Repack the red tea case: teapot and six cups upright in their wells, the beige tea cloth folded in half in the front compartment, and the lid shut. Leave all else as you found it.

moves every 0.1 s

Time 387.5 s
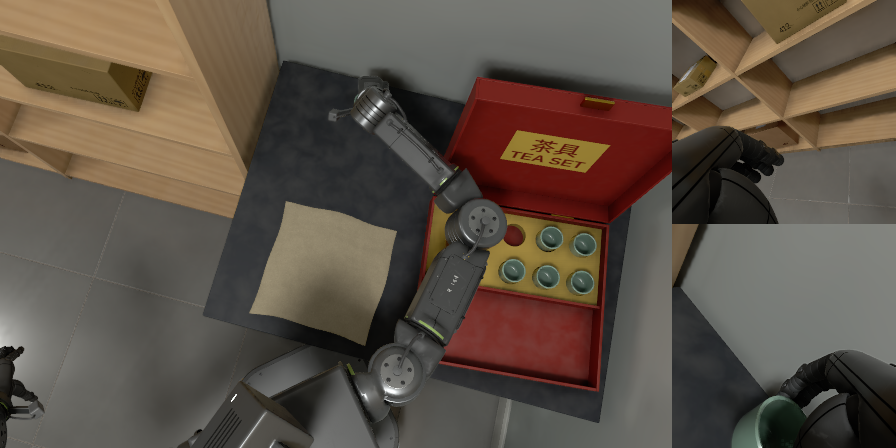C577 R521795388500600501506499600044t513510604i520566605m505567605r492534549l482533544e569756306 L354784241500600500542500409081t513510603i518411604m503410605r489410602l476412586e374764150

R526473432499478500500
R526475431499478500500
R526477430498478500500
R527479431498479500500
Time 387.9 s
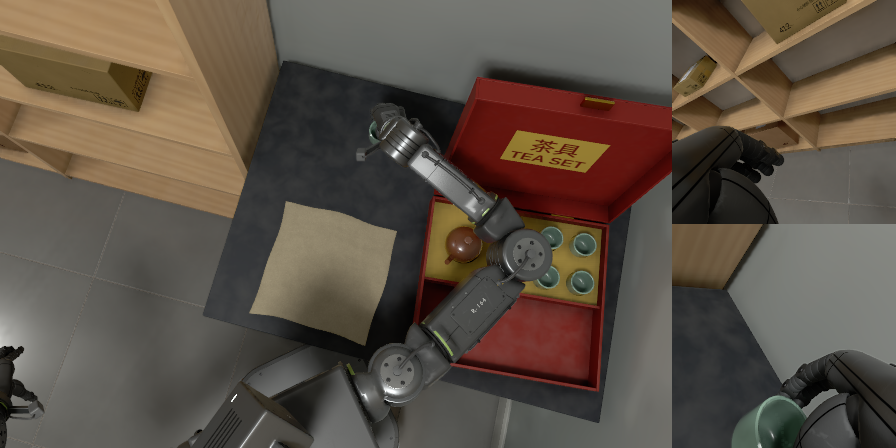C577 R530787365501600501480499598044t513510604i520566605m505567605r492535548l482534544e587753292 L354783241500600500542500409081t513510603i518411604m503410605r489410602l476412586e374764150

R529481431498479500500
R534484433499479501500
R539487435499480501500
R545491440499481501500
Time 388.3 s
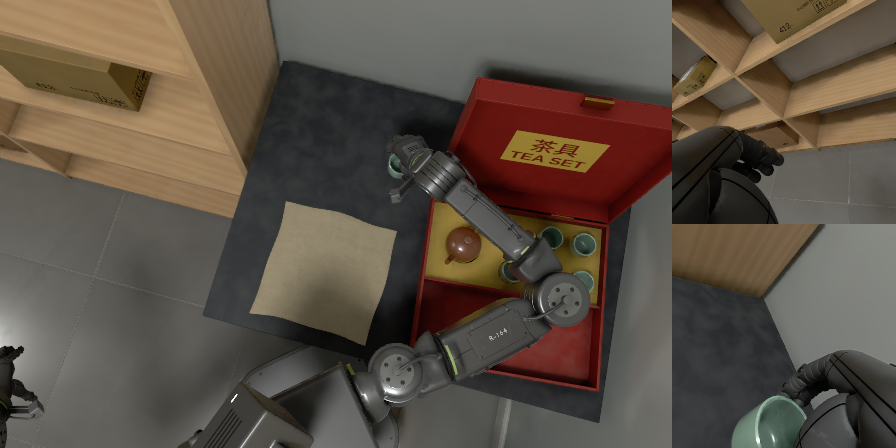C577 R540782345500600501460499592044t513510604i520566605m505567605r492535548l482534544e600748272 L354783241500600500542500409081t513510603i518411604m503410605r489410602l476412586e374764150

R551496445499481500500e525490423
R556501451499482500500e518496426
R561506457499483500500
R565510463499484501500
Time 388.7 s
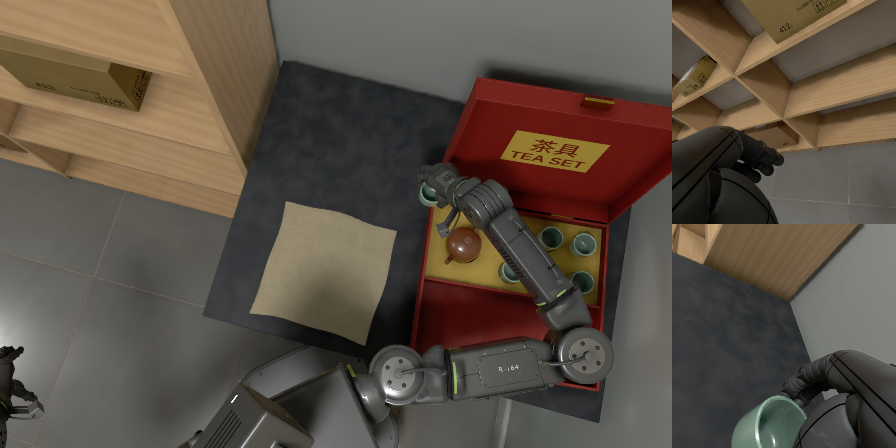C577 R556782330501600500444500583044t513510604i520566605m505567605r492535548l482534544e606746249 L354783241500600500542500409081t513510603i518411604m503410605r489410602l476412586e374764150

R568514468499485501500
R569517473500486500500
R569519477500488500500
R569522480500489500500
